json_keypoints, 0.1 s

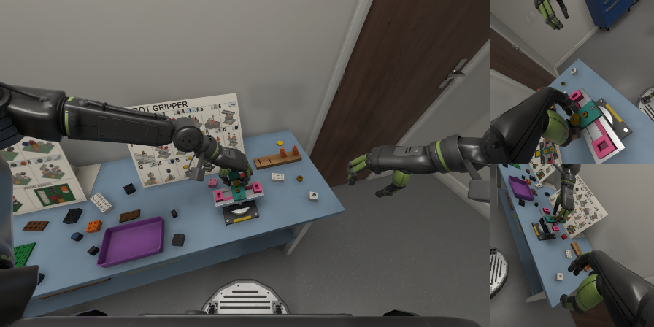R 343 -302 1042, 1 0 -100, 64 77 0, 48, tips 15 16 124, 24 78 125, 7 78 126, -10 40 66, -21 39 59. L 419 29 951, 1 0 -100, -17 98 0, 28, tips 15 -25 124, 24 -68 126, 7 -68 125, -10 -41 63, -21 -39 57. Base. Head 0 49. Camera 100 -1 1404, 66 0 -75, 0 -100 0
{"right": {"points": [341.3, -301.4, 1162.1, 321.0, -327.8, 1042.0, 364.2, -275.7, 1042.3], "thumb": [14.9, 15.6, 124.2], "index": [23.9, 78.1, 125.3], "middle": [6.6, 78.5, 125.5], "ring": [-9.8, 40.5, 66.0], "little": [-21.3, 38.5, 59.2]}, "left": {"points": [418.2, 28.6, 1070.9, 414.7, 52.4, 950.9, 423.0, 5.2, 950.9], "thumb": [15.1, -25.4, 124.2], "index": [23.8, -68.4, 125.6], "middle": [6.7, -68.3, 125.2], "ring": [-9.7, -41.0, 62.6], "little": [-21.2, -39.2, 57.0]}, "base": [0.0, 0.0, 0.000], "head": [0.000, 0.851]}

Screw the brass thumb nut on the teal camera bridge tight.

{"right": {"points": [341.6, -301.9, 1161.6, 321.2, -328.2, 1041.5, 364.3, -276.2, 1041.7], "thumb": [14.9, 15.8, 124.2], "index": [24.0, 77.9, 125.2], "middle": [6.6, 78.3, 125.5], "ring": [-9.8, 40.5, 66.2], "little": [-20.6, 38.7, 58.8]}, "left": {"points": [418.5, 28.2, 1070.1, 410.9, 51.3, 950.2, 426.9, 5.9, 950.1], "thumb": [15.2, -25.1, 124.2], "middle": [6.7, -67.6, 125.2], "ring": [-10.2, -41.6, 64.3], "little": [-21.3, -39.3, 58.9]}, "base": [-0.1, 0.1, 0.000], "head": [-0.002, 0.850]}
